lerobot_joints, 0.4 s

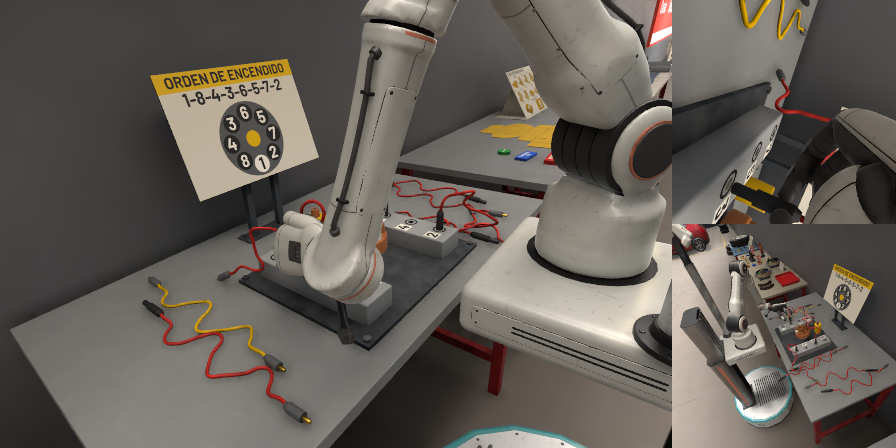R joints -54 34 129 -111 84 58, 481 139 942, 28 -89 -36, 94 32 -6, 0, tips 26 50 154, 26 80 157, 9 64 89, -14 62 79, -32 60 72. Torso joints 587. Base. Camera -5 645 1328, 61 -67 -43, -76 -64 -7
{"j1.pos": -54.5, "j2.pos": 34.0, "j3.pos": 129.1, "j4.pos": -111.3, "j5.pos": 84.5, "j6.pos": 58.3, "grip.pos": 0, "thumb_x.pos": 26.2, "thumb_y.pos": 50.2, "thumb_z.pos": 153.8, "index_x.pos": 26.1, "index_y.pos": 80.0, "index_z.pos": 156.7, "middle_x.pos": 9.1, "middle_y.pos": 63.8, "middle_z.pos": 88.8, "ring_x.pos": -14.2, "ring_y.pos": 61.6, "ring_z.pos": 79.0, "little_x.pos": -31.6, "little_y.pos": 59.8, "little_z.pos": 71.6, "t1.pos": 587.3, "forward.pos": 0.0, "left.pos": 0.0, "turn_left.pos": 0.0}

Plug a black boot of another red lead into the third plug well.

{"j1.pos": -54.6, "j2.pos": 33.6, "j3.pos": 129.1, "j4.pos": -111.1, "j5.pos": 84.6, "j6.pos": 57.8, "grip.pos": 0, "thumb_x.pos": 28.1, "thumb_y.pos": 62.2, "thumb_z.pos": 148.8, "index_x.pos": 28.8, "index_y.pos": 68.0, "index_z.pos": 149.7, "middle_x.pos": 9.1, "middle_y.pos": 64.7, "middle_z.pos": 86.9, "ring_x.pos": -14.5, "ring_y.pos": 62.6, "ring_z.pos": 77.3, "little_x.pos": -31.4, "little_y.pos": 59.9, "little_z.pos": 70.6, "t1.pos": 587.4, "forward.pos": 0.0, "left.pos": 0.0, "turn_left.pos": 0.0}
